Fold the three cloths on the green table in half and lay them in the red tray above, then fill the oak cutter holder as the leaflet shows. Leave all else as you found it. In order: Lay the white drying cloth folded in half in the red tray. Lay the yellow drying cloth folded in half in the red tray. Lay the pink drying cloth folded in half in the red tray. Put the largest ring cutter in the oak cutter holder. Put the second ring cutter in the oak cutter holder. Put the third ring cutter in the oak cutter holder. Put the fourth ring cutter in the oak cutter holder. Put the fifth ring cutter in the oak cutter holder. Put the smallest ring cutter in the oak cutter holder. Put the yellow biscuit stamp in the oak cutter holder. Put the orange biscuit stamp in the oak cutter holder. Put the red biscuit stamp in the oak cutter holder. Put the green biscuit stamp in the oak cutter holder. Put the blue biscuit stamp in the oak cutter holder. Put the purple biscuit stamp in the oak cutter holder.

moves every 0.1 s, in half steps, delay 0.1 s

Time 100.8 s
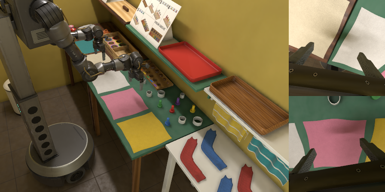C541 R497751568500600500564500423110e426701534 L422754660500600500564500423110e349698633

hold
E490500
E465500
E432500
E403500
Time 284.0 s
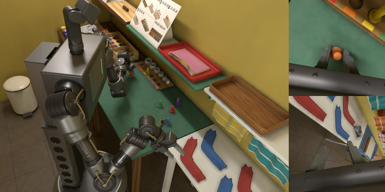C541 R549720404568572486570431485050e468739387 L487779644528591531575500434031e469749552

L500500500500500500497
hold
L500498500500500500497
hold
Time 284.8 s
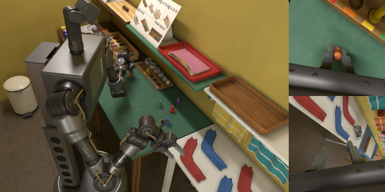C541 R549720404568572486570431485050e468739387 L488779644528591531575500434019e469749552

L498500499500500500497
hold
L500500500
L500500500500500500497
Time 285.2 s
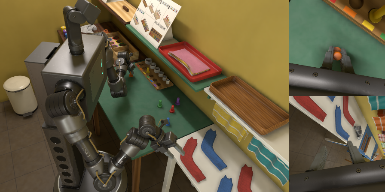C541 R549720404568572486570431485050e468739387 L487779644528591531575500434017e469749551

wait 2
L502484501
L507470505500502500500
L517458517500506500500
L529456525500508500500
L539464535500508500500
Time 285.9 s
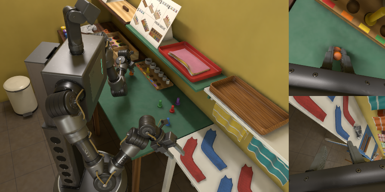C541 R549720404568572486570431485050e468739387 L490773646529591531573500432017e471748557

L547474541500506500500
L550486543500506500500
L554492545501506498500
L553498543501506498500
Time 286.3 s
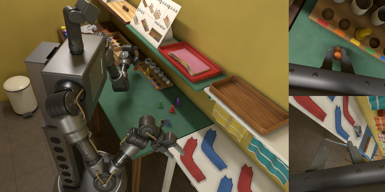C541 R549720404568572486570431485050e468739387 L498768653529591529570500429017e471746565

L553498543500506500500
L551500539500506500500
L546500535
L539500528501502498500
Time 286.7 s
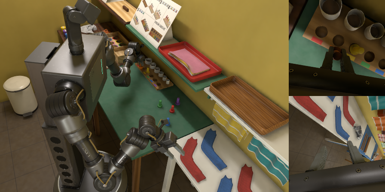C541 R549720404568572486570431485050e468739387 L510768662531591528567500426017e474742576

L528500520
L513500509500502500500
L503500502
hold
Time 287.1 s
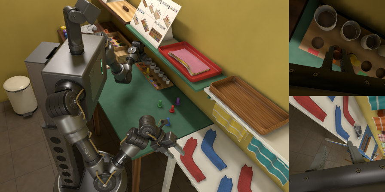C541 R549720404568572486571431485050e468739387 L515769665531591528566500425017e475741579

hold
L500506500
L502514501
L502520501
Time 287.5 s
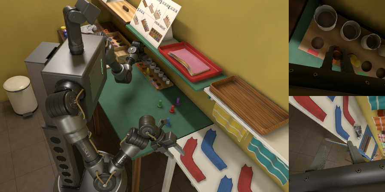C541 R549720404568572486570431485050e468739387 L515769665531591528566500425017e475741579

L500520500
L498518499
L500514500
L500510500
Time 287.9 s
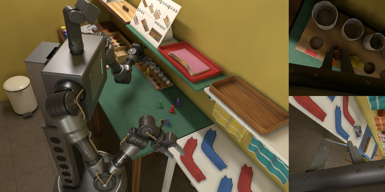C541 R549720404568572486570431485050e468739387 L515774666531591528566500425017e474741579

L500508500
hold
hold
hold
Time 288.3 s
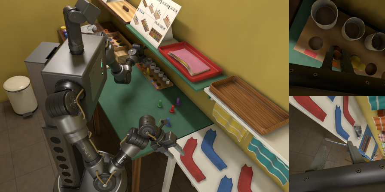C541 R549720404568572486570431485050e468739387 L515775666531591528566500425017e474741579

L498504499
L500508500
L500510500
L500508500
L498506499
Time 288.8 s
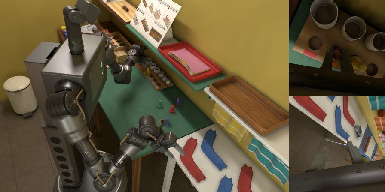C541 R549720404568572486570431485050e468739387 L515776666531591528566500425017e474741578

hold
hold
L500502500500500500517
hold
hold
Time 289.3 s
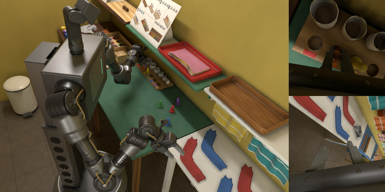C541 R549720404568572486570431485050e468739387 L515776666532591528566500425017e473742578

hold
hold
hold
L497478498
L493458493
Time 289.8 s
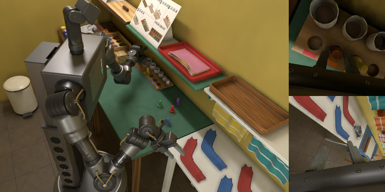C541 R549720404568572486571431485050e468739387 L515777666532591528566500425034e473742578

L483446476500502500500
L472450453500506500500
L468464431500512500500
L475482414500516500500
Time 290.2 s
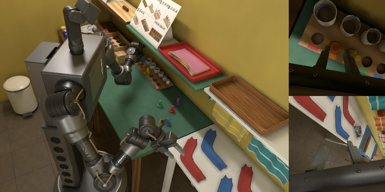C541 R549720404568572486570431485050e468739387 L512768661532591528565500424034e475742575

L493494407500516500500
L513500406500516500500
L530500406499516502500
L536502408499516502500
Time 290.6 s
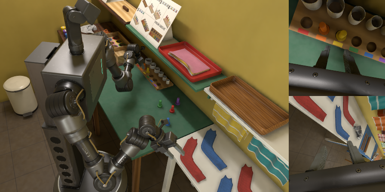C541 R549720404568572486570431485050e468739387 L510765641535590524555500417034e478745556

L539502410498514499500
L544500411498514499500
L547500413500514500500
L546500415500514500500e488504447
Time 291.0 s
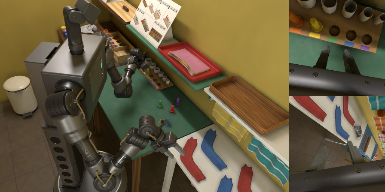C541 R549720404568572486570431485050e468739387 L517765625537591520548500412034e477747546

L546500415498514499500e489502450
L547500413498514499500e485502455
L544500414500514500500e479502461
L542500412500514500500
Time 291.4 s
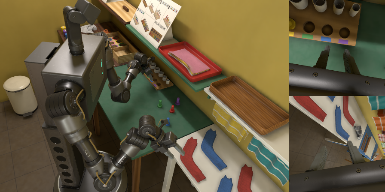C541 R549720404568572486571431485050e468739387 L526765608539591517539500408034e473748536

L541500411498514499500
L541500411498516499500e469506481
L541500411498516499500e464508492
L538502412500516500500e470506498
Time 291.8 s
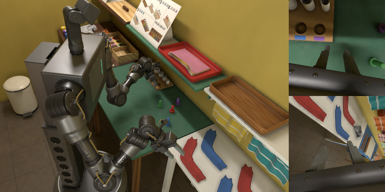C541 R549720404568572486571431485050e468739387 L536765587540591512528500404034e464749531

L539502410500516500500
L541502411498516499500
L542500412498516499500
L544500414498516499500
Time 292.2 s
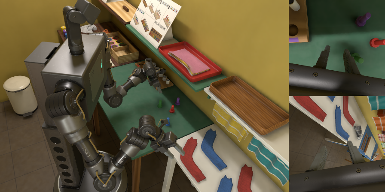C541 R549720404568572486570431485050e468739387 L542765571541591509519501402034e461750531

L546502415500516500500
L546508418500516500500
L546514422500514500500
L541518431498512499500
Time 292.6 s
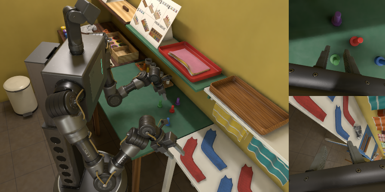C541 R549720404568572486570431485050e468739387 L551766554542591504509501400034e462750535

L534518448498510499500
L525514464498508499500
L514508480
hold
